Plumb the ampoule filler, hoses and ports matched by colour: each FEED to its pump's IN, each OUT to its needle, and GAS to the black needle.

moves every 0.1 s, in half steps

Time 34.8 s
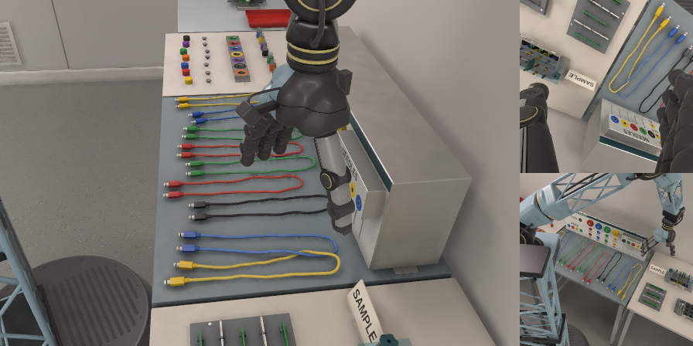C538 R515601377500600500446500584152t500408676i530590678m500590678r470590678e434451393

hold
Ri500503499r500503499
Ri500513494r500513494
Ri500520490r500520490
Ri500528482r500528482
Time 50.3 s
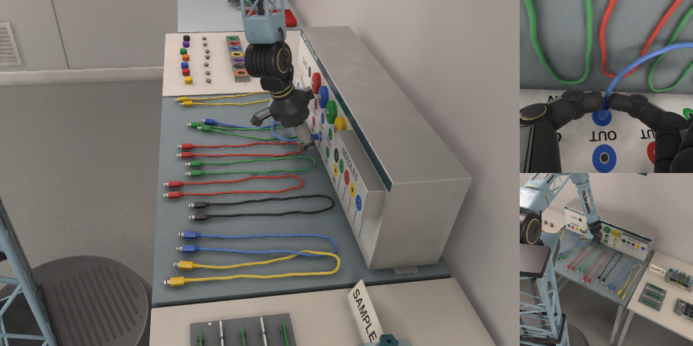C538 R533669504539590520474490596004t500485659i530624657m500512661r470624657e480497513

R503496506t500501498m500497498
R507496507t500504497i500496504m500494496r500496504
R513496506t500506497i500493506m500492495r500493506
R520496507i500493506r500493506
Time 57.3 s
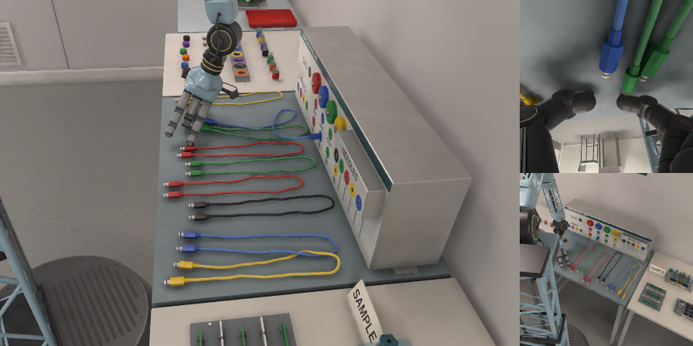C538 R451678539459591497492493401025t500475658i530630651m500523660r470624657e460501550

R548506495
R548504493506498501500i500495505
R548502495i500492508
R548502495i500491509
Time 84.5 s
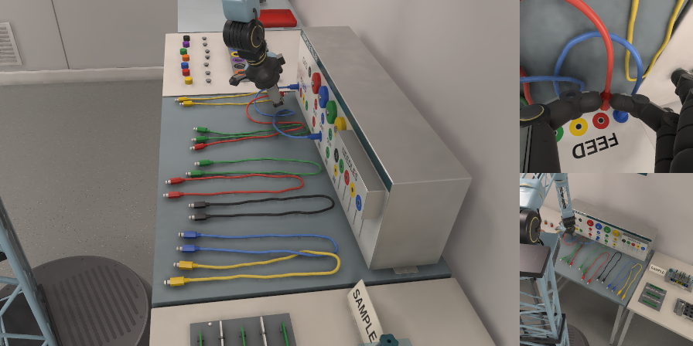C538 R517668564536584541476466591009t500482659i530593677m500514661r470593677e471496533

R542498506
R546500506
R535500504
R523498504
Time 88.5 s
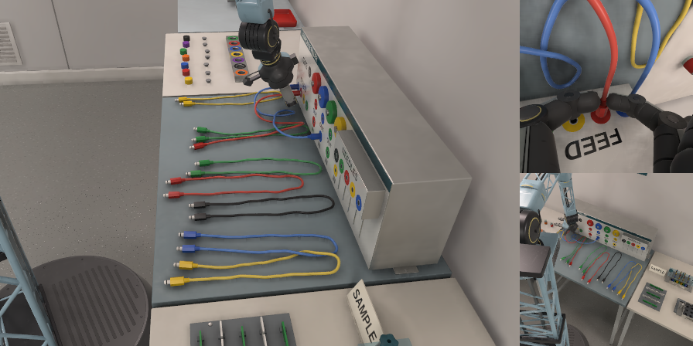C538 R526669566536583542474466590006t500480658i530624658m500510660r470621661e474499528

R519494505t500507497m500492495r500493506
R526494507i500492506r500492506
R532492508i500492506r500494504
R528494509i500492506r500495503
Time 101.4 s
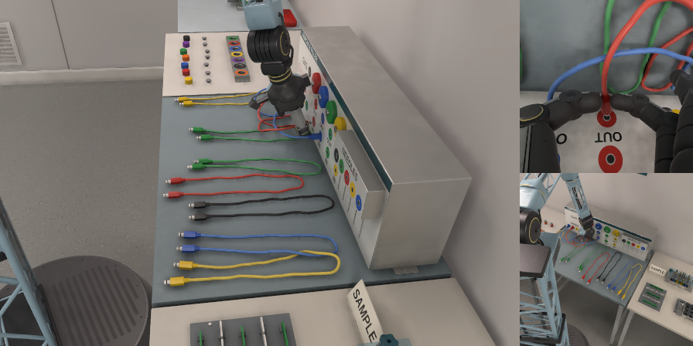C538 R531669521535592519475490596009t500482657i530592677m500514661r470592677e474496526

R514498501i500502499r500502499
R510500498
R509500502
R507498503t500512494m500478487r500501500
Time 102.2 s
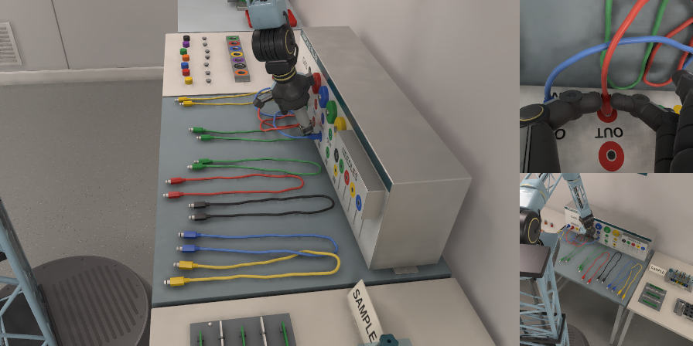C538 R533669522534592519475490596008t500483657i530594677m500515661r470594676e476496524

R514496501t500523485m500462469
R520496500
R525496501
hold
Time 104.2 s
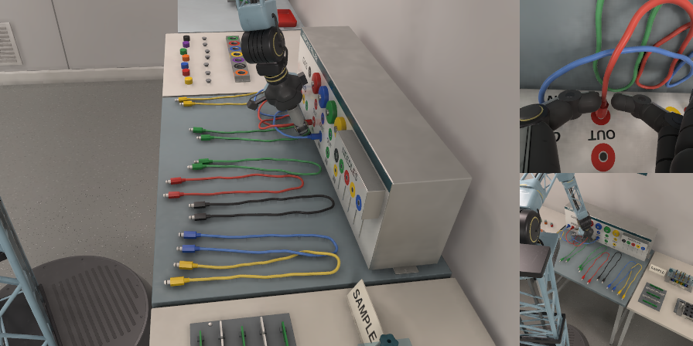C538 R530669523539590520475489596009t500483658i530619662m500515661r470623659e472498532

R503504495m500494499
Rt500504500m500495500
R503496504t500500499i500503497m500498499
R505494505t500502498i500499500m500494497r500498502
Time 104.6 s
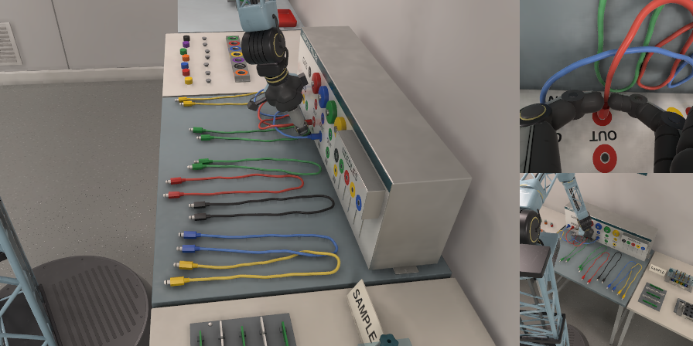C538 R531669523539590520475489596004t500484658i530622659m500512661r470624657e472498531

R509496506t500504497i500495504m500491495r500493506
R513496506t500505498i500493506r500490508
R520496507i500494505r500491507
R526494509i500495504r500492506
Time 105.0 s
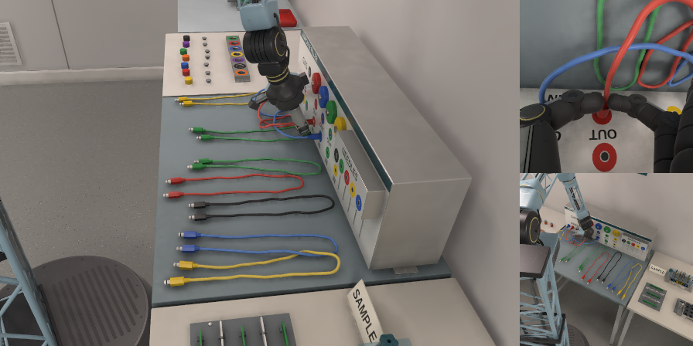C538 R531669523539590520475489596003t500485657i530613667m500511660r470615665e472498531

R530494511i500495503r500492505
R530496511r500492505
R534494510i500498501r500492505
Ri500494503r500492505
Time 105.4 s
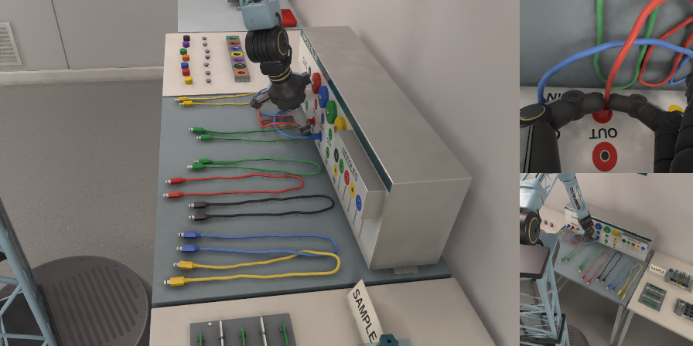C538 R532669523538590520476489596003t500485656i530608670m500511660r470605671e473498530

R522496508i500493504r500493504
R509498504
R502498502i500494503
R500500500r500498501
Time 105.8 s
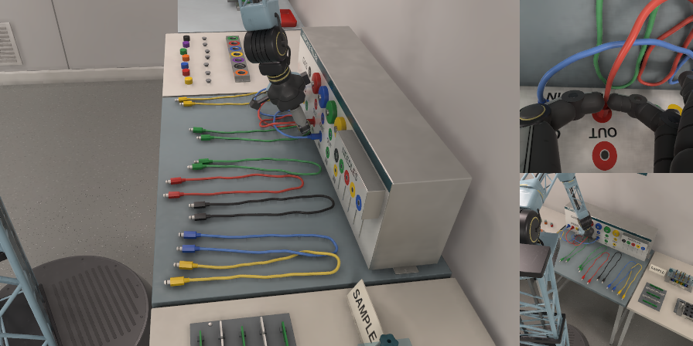C538 R532669523539590520475489596003t500485657i530600674m500511660r470600674e472498531

R500500500
Ri500496502r500498501
Rt500503499m500494497
Rt500501500i500500499m500496498r500501499
Ri500504498r500503498
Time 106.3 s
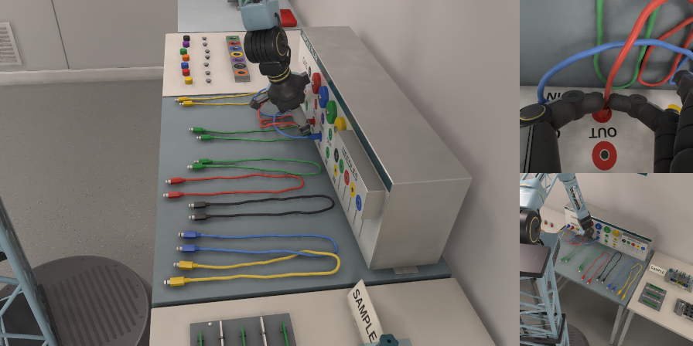C538 R532669523539590520475489596003t500485657i530596676m500511660r470598675e473498531

Rt500498500i500511494m500500499r500509495
Rt500493500i500517490m500507499r500516490
Rt500490502i500520487m500511500r500523484
Rt500490501i500516489m500511500r500516489
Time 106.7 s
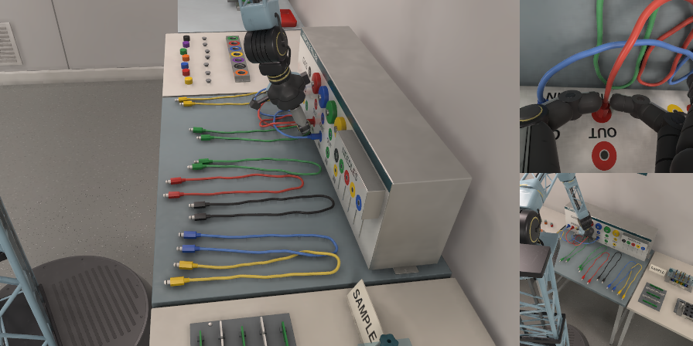C538 R532669524539590521475489596013t500480658i530613666m500517660r470613666e472498531

Ri500512490r500511491
Rt500497500m500503500
Rr500502498
R498498498
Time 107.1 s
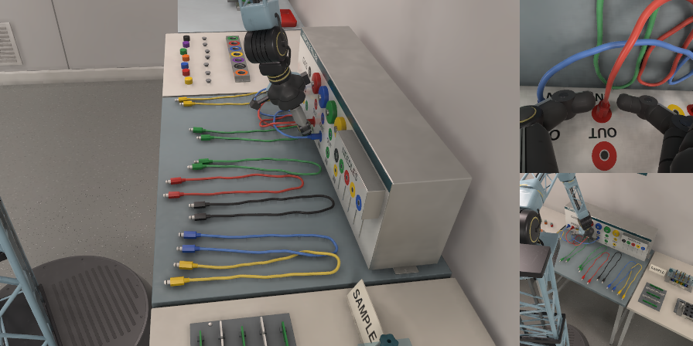C538 R532669524539590521475489596026t500474658i530624657m500523660r470621660e473498531

R491484496r500503497
R481464495r500505496
R457444500503510506500
R432434509508526513500r500504496
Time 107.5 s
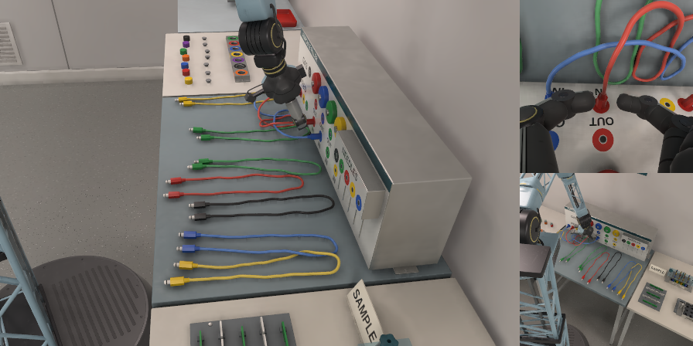C538 R527662523538590520478488597026t500474658i530625657m500523660r470624658e470490531

R415446522513550524500r500501499
R403468536516570534500
R406486542517580537500
R414500541515584538500
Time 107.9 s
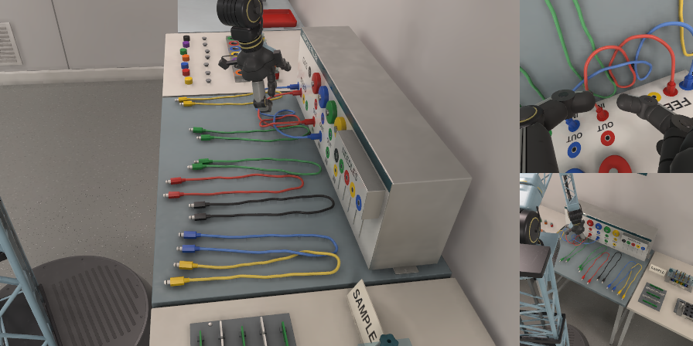C538 R507654529527595515528477593026t500474658i530625656m500523660r470625657e468474525

R422508537511586537500
R425512536507586535500
R429512536504586534500
R431512533502588532500
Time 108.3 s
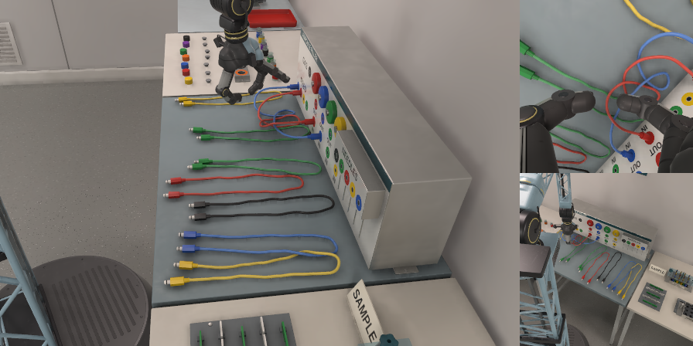C538 R490656537510599508584487553026t500474658i530625656m500523660r470625657e469473522

R431512533495588529500
R431512535491586528500
R431512535489586527500
R433510533484586525500
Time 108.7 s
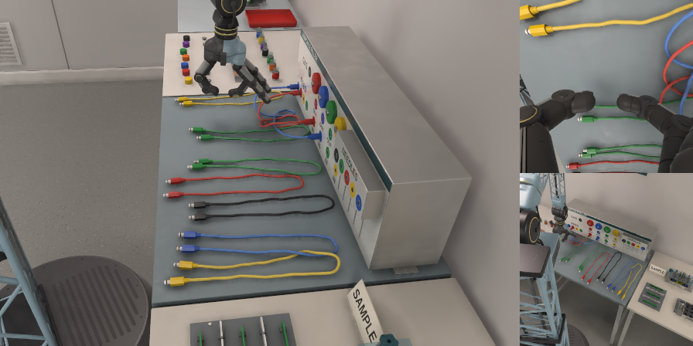C538 R475658544492600502599508488026t500474658i530625656m500523660r470625657e466475531

R431510533480584522500
R425512536475584521500e452524580
R422514539471584520500e445530586
R420514538469582518500e436534591
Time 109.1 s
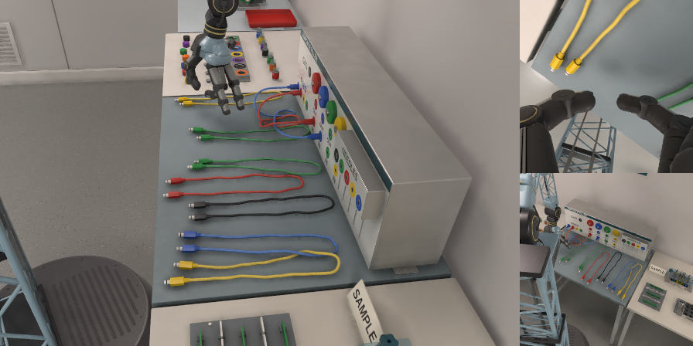C538 R458661552474597495568514428026t500474658i530625656m500523660r470625657e455480548

R414514542468576516500e426536593
R414514543468568512500e430536580
R429512534475550509500e444528559
R451508523485530505500e462520538
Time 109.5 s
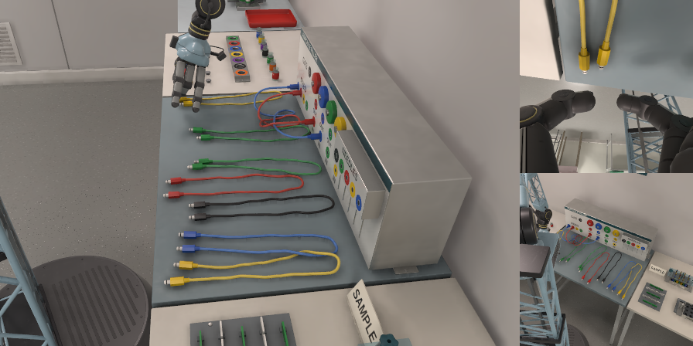C538 R440664560461592490523499403026t500474658i530625656m500523660r470625657e441487565

R476504511493514503500
hold
hold
hold
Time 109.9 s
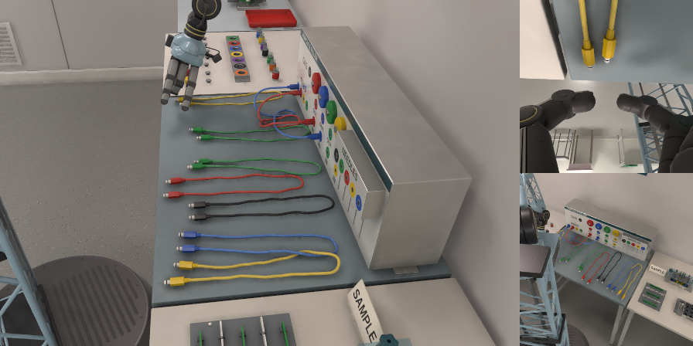C538 R437664562460591489517496402026t500474658i530625656m500523660r470625657e438489568

hold
R494514499500502500500
R487532498
R484546499500504500500
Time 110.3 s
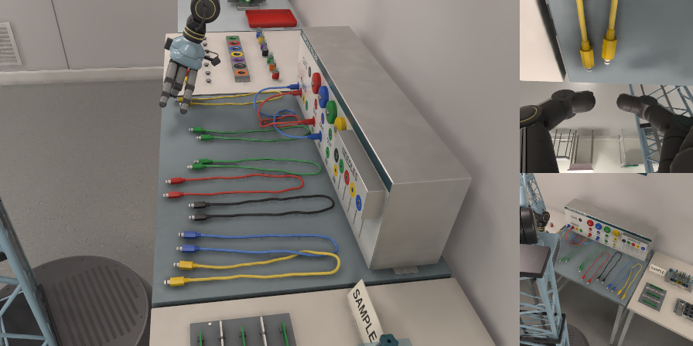C538 R435667562459591489516496401026t500474658i530625656m500523660r470625657e439492568

R486550499500504500500
R493546497500504500500
R502536500
R514522501502504500500
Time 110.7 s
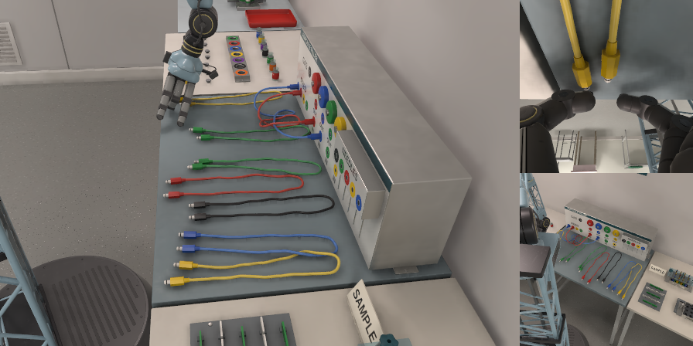C538 R434677562459590490514495401026t500474658i530625656m500523660r470625657e442501568

R525510503
R537504503i500501500
R543504504
R545504504i500498502
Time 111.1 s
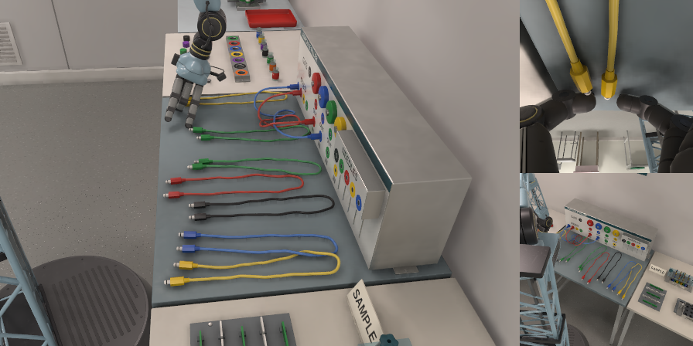C538 R441678563459591491512496401025t500475657i530627655m500523660r470625657e444503567

R545502502i500497503
R537502501
R525504503i500497503
R514504501i500499501
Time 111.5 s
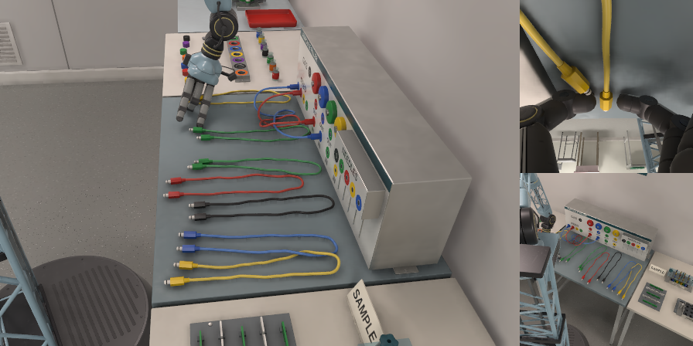C538 R448678563459591491512496401025t500475657i530626656m500523660r470625657e445505566

hold
hold
hold
R504502499500496502500t500502501i500498502m500497500
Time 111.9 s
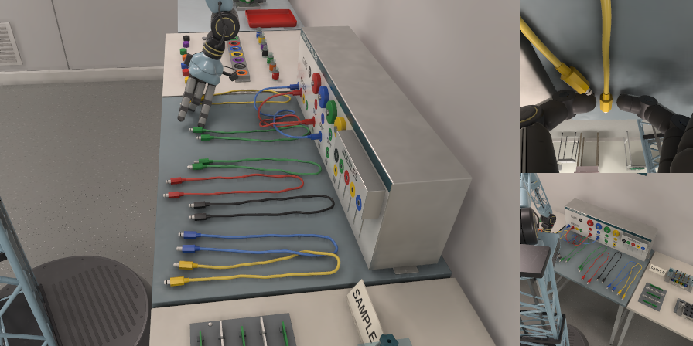C538 R449678563459591491512496401025t500475657i530626656m500523660r470625657e445505566

R506502499499494504500t500504501m500495500
Ri500498501
R502504500t500504500m500495500
Rm500495500
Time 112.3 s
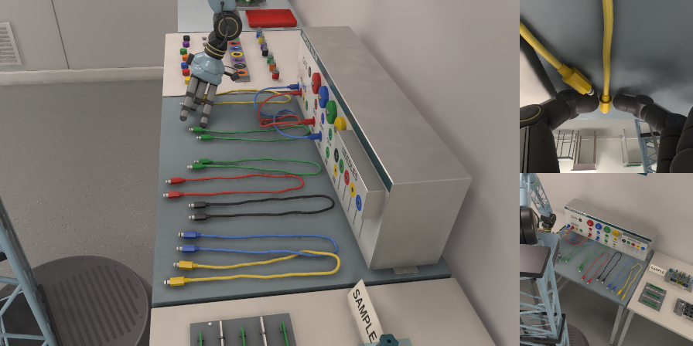C538 R450678563458590489514495401015t500479657i530624657m500518660r470625657e444506567

Rt500503500m500495500
Rt500503501m500495500
R500502500t500506497i500499501m500487493r500497503
R500498500t500515491i500496504m500475482r500493506
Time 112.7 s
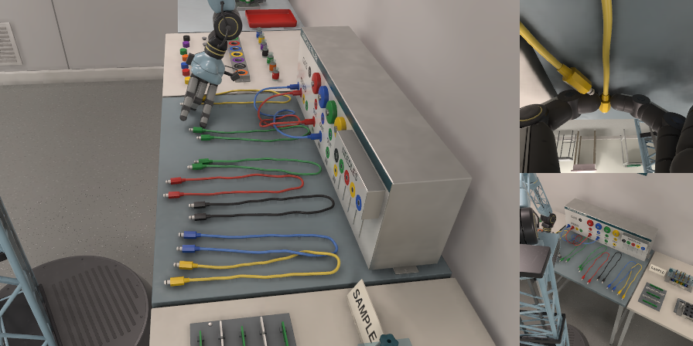C538 R450678563458590489514494401010t500481657i530624658m500514660r470624658e444506567

R500492500t500521485i500492507m500466472r500493506
R500482502i500489509m500467474r500492506
R500476500t500523485i500490508m500465473r500492506
R500482498t500522486i500491506m500466474r500492506
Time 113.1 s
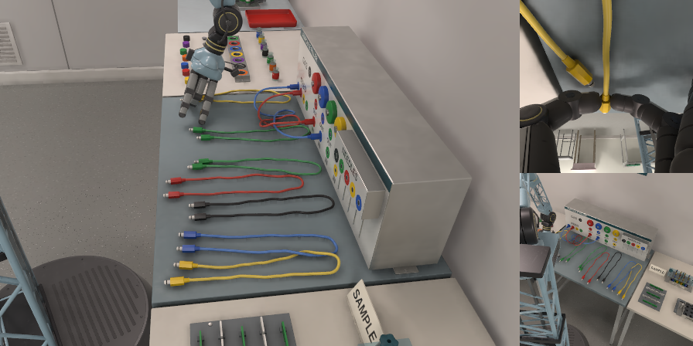C538 R450675563458590489515495401009t500482657i530613667m500514660r470614666e444503566

Rt500518489i500492505m500470479r500492505
Rt500515491i500492505m500474483r500492505
Rt500512493i500492505m500479487r500492505
R500496500t500510494i500492505m500481489r500492505
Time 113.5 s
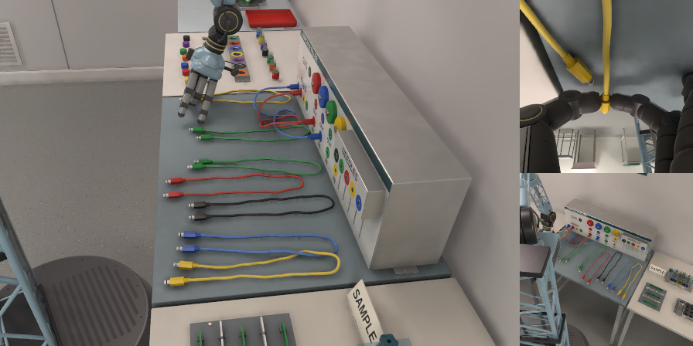C538 R450674563457590490515495401009t500482657i530604672m500514660r470605672e444502566

R502476498502496500500i500495503r500492505
R507452493506490499500t500513493i500498501m500478486r500495502
R520430474515472495500t500510494m500481489
R534422453523452492500
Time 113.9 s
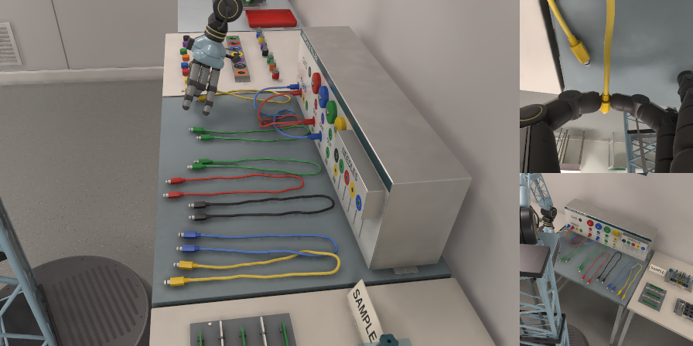C538 R453663559462592491530503405009t500482657i530601674m500514660r470598675e445491563

R548442432526438489500t500512494m500480488r500497501
R558470420528432487500t500515492m500475484
R562486417528426485500t500517490m500472481
R560492419526424485500t500519488m500469477
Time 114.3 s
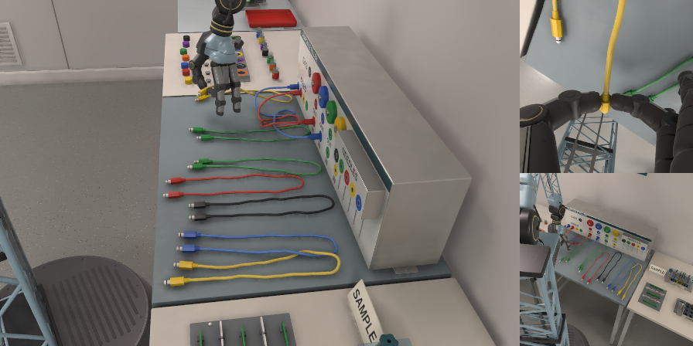C538 R466656543476597495575515436009t500482657i530601674m500514660r470595676e457477544

R557494422521420484500t500522486m500465473
R557496424519416480500t500522485m500464472
R557494424516414479500m500464471
R555494423512414479500
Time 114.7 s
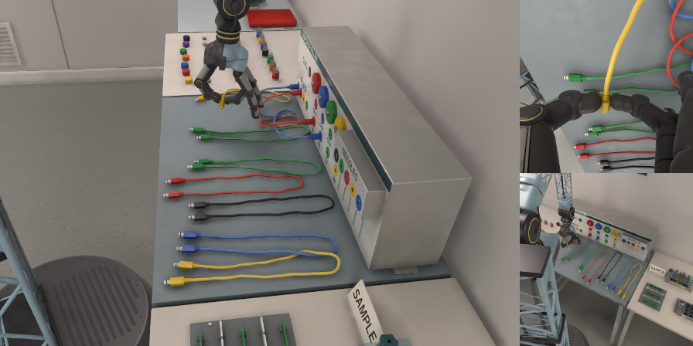C538 R477655528491600498599509488009t500482658i530601674m500514660r470595676e468472523

R553494423508412478500
R555496425506412477500
R555496425501412475500
R557494422497414474500
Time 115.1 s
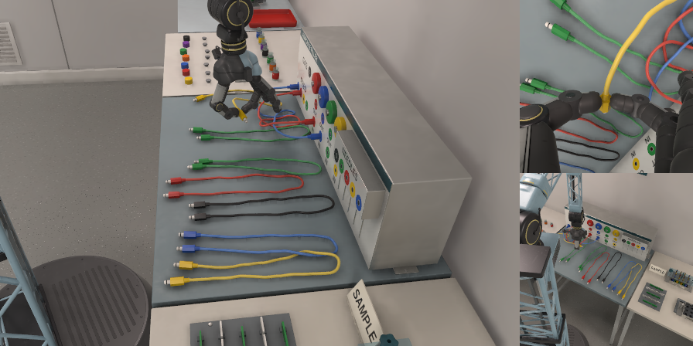C538 R491654509511599503579490560009t500482658i530601674m500514660r470595676e474470508

R557494422493414473500
R558494420489414472500
R561496413484414470500
R568496406480416469500
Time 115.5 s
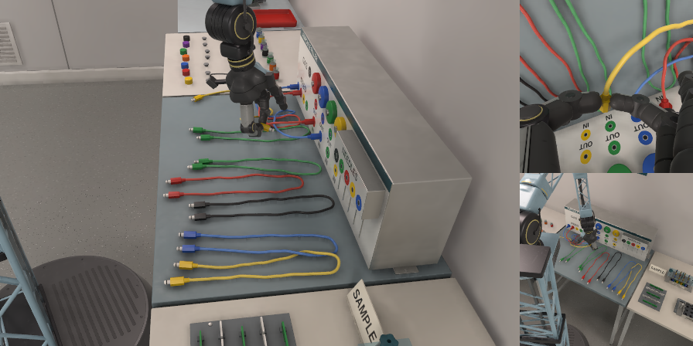C538 R505653491528596508522486597009t500482658i530601674m500514660r470595676e475473508

R575508402478422470500
R580524406478432472500
R579542414482452479500
R574558429490476488500
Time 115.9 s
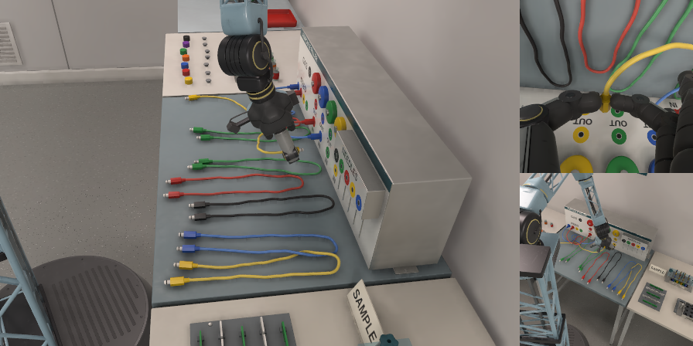C538 R522659472539591511476499597009t500482658i530601674m500514660r470595676e479489511

R559560448
R542548466
R523528481
R507512495
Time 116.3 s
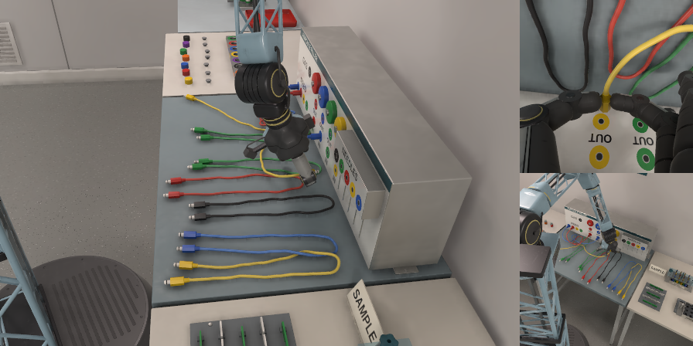C538 R530668465540591511475500597009t500482658i530601674m500514660r470595676e484501504

R502502498t500521486i500499500m500466473r500499500
Rt500518488i500497501m500470477r500495502
Rt500515491i500494503m500474482r500492503
Rt500512493i500493503m500479486
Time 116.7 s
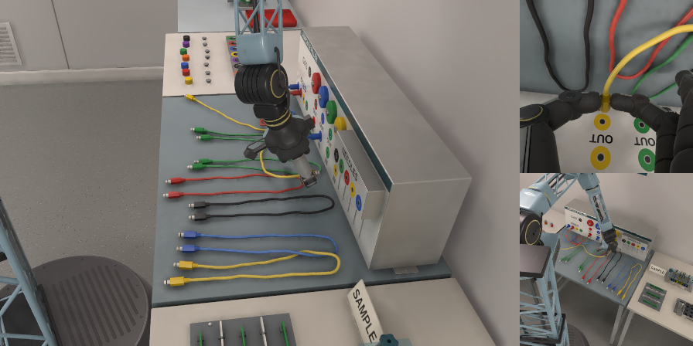C538 R530668465541591510475500597009t500482658i530597676m500514660r470589678e484501504

Rt500510494i500495502m500481488r500498501
R504500501i500499500r500503499
R519498505i500499500r500505498
R532498508500500502500
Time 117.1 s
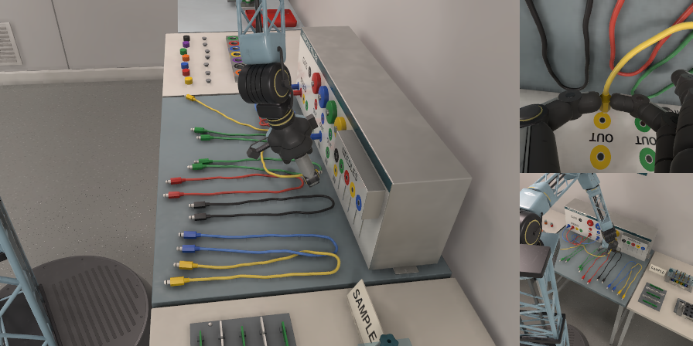C538 R533668466541591510475500597009t500482658i530593677m500514660r470591678e484501503

R538498507i500500499r500503499
R534498506
R523498506
R517498503
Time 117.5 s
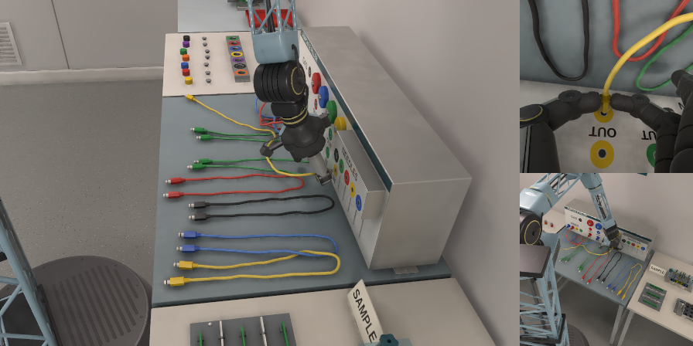C538 R539668467540591510475500597009t500482658i530593676m500514660r470594677e485500500

R513498502
R511500502
R511500502
R513498504
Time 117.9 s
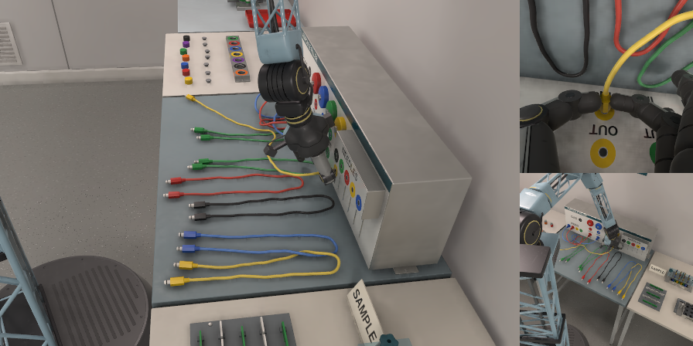C538 R541668467540591510475500597009t500482657i530593676m500514660r470594677e485500499

R517498505t500513493i500501500m500478486r500501499
R519498505t500515491m500474482
R520498507t500517489m500471479
Rt500519487m500468476
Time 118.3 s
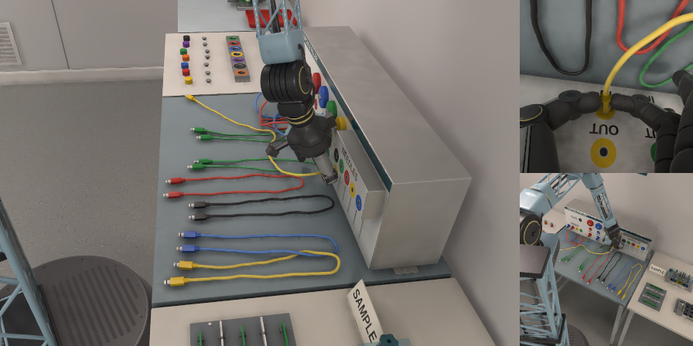C538 R542668467540591511474500597009t500482657i530595676m500514660r470595676e485500498

Rt500522486m500466473
Rt500522485m500464471
R513498506t500516490m500473481
R511498504t500505498m500491496
R507500503t500499500m500499500
R504500501m500501500
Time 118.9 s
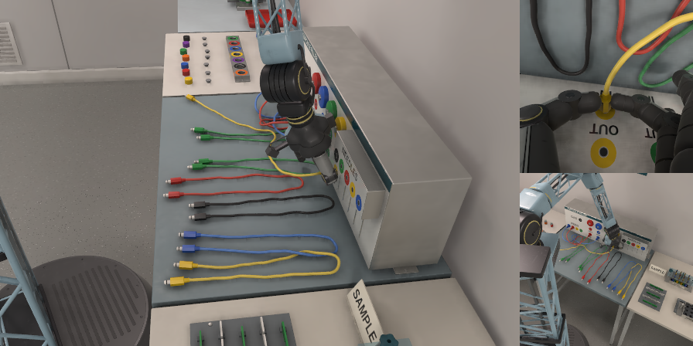C538 R542668467540591511474500596011t500481658i530595676m500515661r470595676e485501499

R500500500t500499500
R490500500t500499500m500500499
R482500499t500498500i500502499m500501500r500502499
R480504502500500500500m500501500
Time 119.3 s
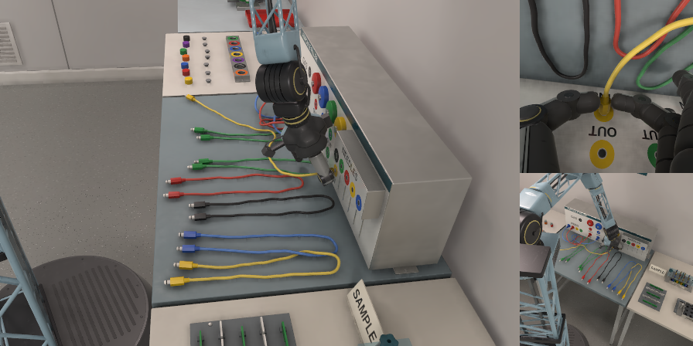C538 R539668467540591511475500597013t500480657i530595676m500516661r470595676e485500500

R485506505502496500500t500499500i500508496m500502500r500509496
R493504505t500501500i500518490r500515492
R498500502500500500500i500520488r500516491
Ri500518488r500516490
